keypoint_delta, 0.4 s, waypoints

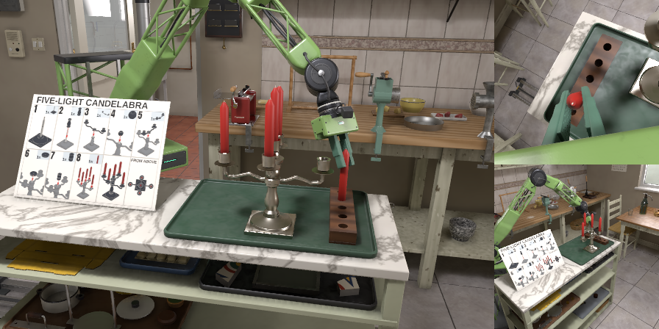R 257 382 1037, 26 87 -42, -85 0 -52, 19. Base. Camera 511, 0 34 94, 100 -1 0

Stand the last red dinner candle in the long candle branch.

R483382472489501491494501500 B500500500
